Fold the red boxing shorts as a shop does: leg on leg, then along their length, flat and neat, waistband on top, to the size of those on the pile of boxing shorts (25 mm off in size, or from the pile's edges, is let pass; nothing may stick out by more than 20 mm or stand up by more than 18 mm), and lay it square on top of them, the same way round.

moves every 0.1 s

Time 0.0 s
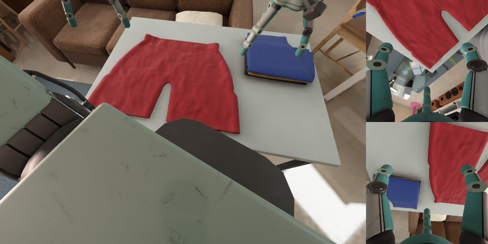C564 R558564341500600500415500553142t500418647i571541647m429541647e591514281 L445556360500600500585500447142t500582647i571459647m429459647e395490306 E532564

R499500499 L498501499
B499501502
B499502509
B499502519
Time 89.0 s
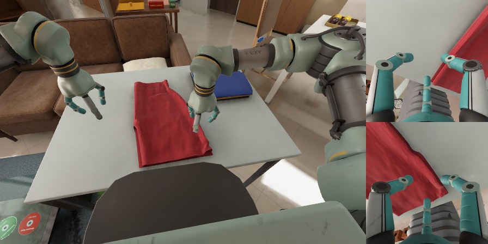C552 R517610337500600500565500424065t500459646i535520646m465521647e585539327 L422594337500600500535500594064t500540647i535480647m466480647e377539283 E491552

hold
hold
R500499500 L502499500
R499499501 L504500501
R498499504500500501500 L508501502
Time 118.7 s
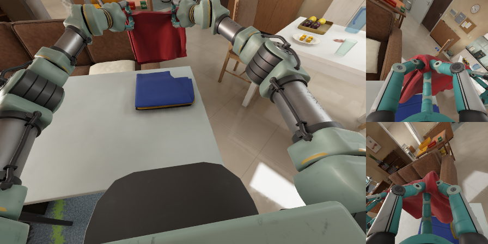C552 R491553443447522582546589506004t500489645i510505645m492504644e556549332 L442553434524522595545411509006t500513644i509495643m491496643e416555310 E491552

R500514498 L500515500502500500500
R500518499503500501500 L500517500502500501500
R500520498 L501520499503500501500
R500522498503500500500 L501521498
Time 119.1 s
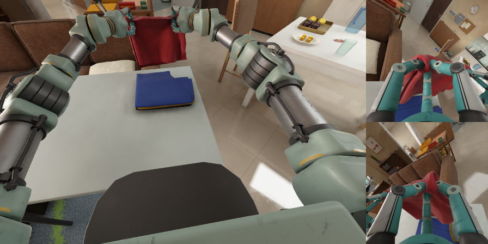C552 R491559444447520582545589508004t500489645i510505645m492504644e554553332 L441559435524520595546411507006t500513644i509494643m491496643e417559310 E491552

R500523496 L501523497502500500500
R501524495 L501524496
R501525493 L501525495
R501525492499501500500 L502525493
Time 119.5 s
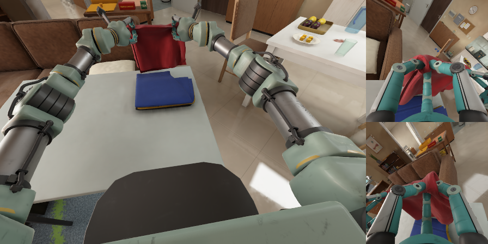C552 R491568444447518582545589510004t500489645i510505645m492504643e554559332 L442567436524518595546411506006t500513644i509494643m491496643e417564309 E491552

R502520490498500500500 L502520491498500500500
R502514487497500500500 L502514488497500500500
R502508483495500499500 L503508484495500499500
R503504479494500499500 L503505480494500499500
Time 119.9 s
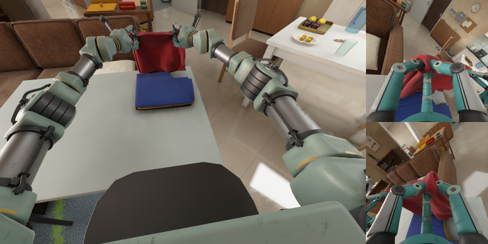C552 R491574442447521582546589507004t500489645i510505645m492504644e557563331 L442574433524521595545411508006t500513644i509495643m491496643e415568308 E491552

R503502476494500499500 L503503477494500499500
R504502474494500499500 L504502475494500499500
R504503475494500499500 L504503476494500499500
R504502476494500499500 L504502477493500499500
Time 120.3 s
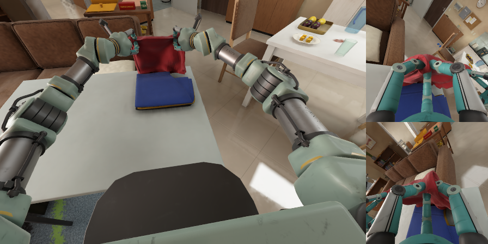C552 R492576435447528580547588500004t500489645i510505645m492504644e565564331 L443575427525527593544411514006t500513644i509495643m491496643e409571304 E491552

R503502478494499499500 L503502479493500499500
R503502479493499499500 L503502479494501499500
R503502479494499499500 L503502480494501499500
R503502480494499499500 L503502480495501499500
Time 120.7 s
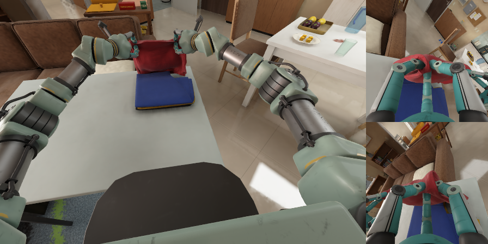C552 R493577429447534578548588494004t500489645i510505645m492504644e571564330 L444577420525534591543412521006t500513644i509495643m491496643e404571302 E491552

R503502482495499499500 L503501482495501499500
R503501484495500500500 L503501484496501499500
R502500487496500500500 L502500487496501499500
R502499489 L502500490
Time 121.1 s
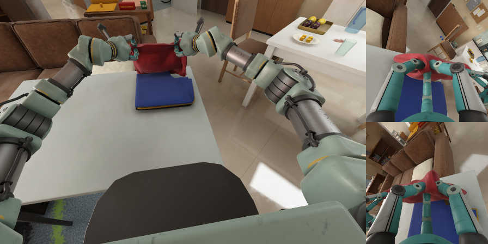C552 R494578424447538575548587489004t500489645i510505645m492504644e574564329 L445578415527538589542413525006t500513644i509495643m491496643e401571300 E491552

R501499492 L501499492498500500500
R501499494499499500500 L501499494
L500499496499500500500
hold
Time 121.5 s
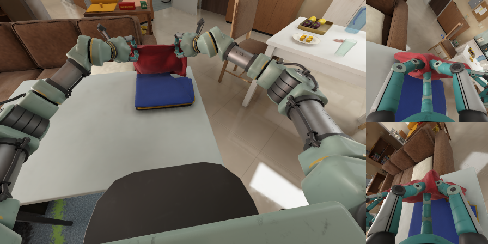C552 R494579422446540574548587488004t500489645i510504645m492504644e576564329 L445578414527540588542413526006t500512644i509495643m491496643e400571299 E491552

L500498498
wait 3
R500497498
L500498500
R500497497
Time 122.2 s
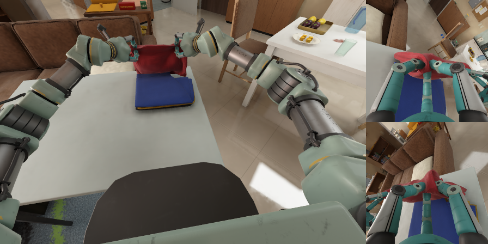C552 R494579422446540574548587488004t500489645i510504645m492504644e576564329 L445578414527540588542413527006t500512644i509495643m491496643e400571299 E491552

hold
hold
R501498498
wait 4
R501498497 L500498497
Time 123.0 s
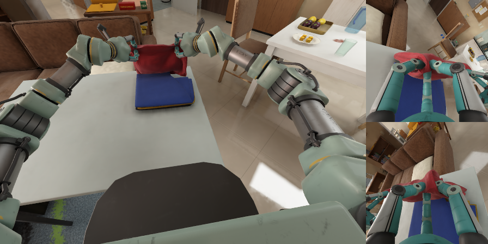C552 R494578422446540574548587488004t500489645i510505645m492504644e576564329 L445578414527540588542413527006t500512644i509495643m491496643e400571300 E491552

R501499495 L500499495
R501500492499500499500 L501500492499500500500
R502501489498500499500 L501501489498500500500
R502502485497500499500e505499499 L502503486497500500500
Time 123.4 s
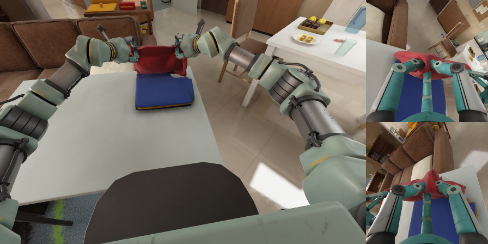C552 R495579420447541574549586487004t500489645i510505645m492504644e577564328 L445579412527541587542414528006t500512644i509495643m491496643e399571299 E491552

R503504482e509499498 L503504482497500499500
R503506478496500500500e511499497 L504507478496500499500
R504508476496500499500e513502495 L504508476496500499500
R504510474495500499500 L504509474495500500500
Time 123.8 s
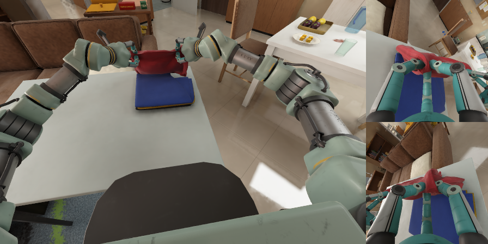C552 R496582413447545572549585483004t500489645i510504645m492504644e581563327 L447582405528544585541414531006t500512644i509495643m491496643e396573296 E491552

R504512474495500499500 L504511474495500500500
R504513475495500499500 L503513475495500499500
R504513475495500499500 L504514476495500499500
R504515476495500499500 L503514476495500499500
